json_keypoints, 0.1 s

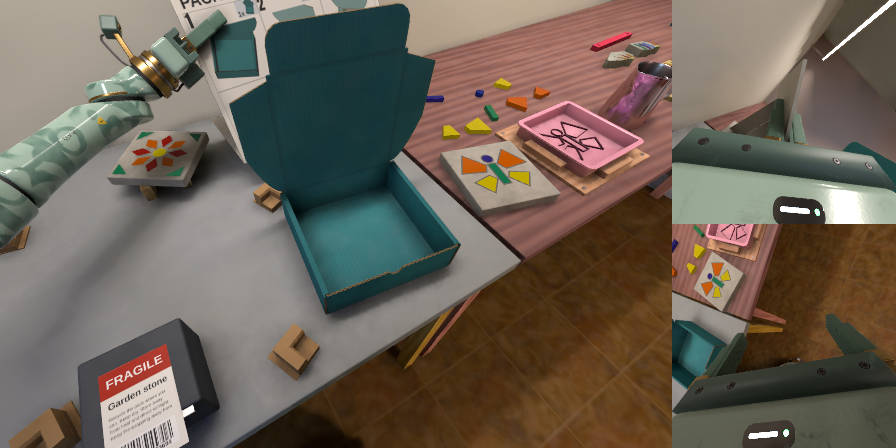R 298 -472 269, 51 -15 -84, -46 -88 -12, 110. L 770 199 267, 67 -67 33, -72 -48 50, 3. Base. Head 0 52. Camera 184 -1 468, 61 0 -79, 0 -100 0
{"right": {"points": [236.8, -452.9, 370.7, 328.2, -414.4, 277.0, 268.3, -528.7, 261.6]}, "left": {"points": [689.1, 278.8, 227.6, 761.5, 193.5, 272.4, 777.8, 204.4, 261.1]}, "base": [0.0, 0.0, 0.000], "head": [0.002, 0.908]}

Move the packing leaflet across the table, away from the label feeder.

{"right": {"points": [235.8, -452.5, 371.1, 327.3, -413.9, 277.6, 267.4, -528.3, 262.1]}, "left": {"points": [689.7, 277.2, 198.9, 762.7, 193.1, 244.7, 777.2, 202.6, 234.6]}}
